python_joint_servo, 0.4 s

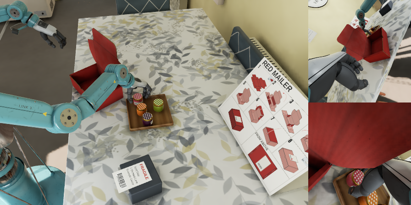R joints 49 13 -37 61 16 -62 31, 635 -180 40, -5 0 -100, 100 -5 -5, 59, tips 15 9 124, 21 84 126, 4 84 125. L joints 23 58 -23 116 66 -54 -20, 473 266 162, 22 0 -98, -63 77 -14, 30, tips 15 -24 124, 21 -69 125, 4 -69 125. Torso joints 319. Base. Camera 197 -862 831, 43 55 -71, 78 -62 -1
right.servo_j([0.855, 0.222, -0.646, 1.070, 0.271, -1.088, 0.542])
right.gripper.move(0.059)
right.move_thumb(0.015, 0.009, 0.124)
right.move_index(0.021, 0.084, 0.126)
right.move_middle(0.004, 0.084, 0.125)
left.servo_j([0.407, 1.021, -0.400, 2.026, 1.158, -0.945, -0.350])
left.gripper.move(0.030)
left.move_thumb(0.015, -0.024, 0.124)
left.move_index(0.021, -0.069, 0.125)
left.move_middle(0.004, -0.069, 0.125)
torso.move(0.319)
base.move(0.000, 0.000, 0.000)

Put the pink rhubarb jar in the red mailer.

right.servo_j([0.852, 0.218, -0.647, 1.059, 0.266, -1.075, 0.544])
right.gripper.move(0.053)
right.move_thumb(0.015, 0.015, 0.124)
right.move_index(0.021, 0.078, 0.126)
right.move_middle(0.004, 0.079, 0.125)
left.move_thumb(0.016, -0.024, 0.124)
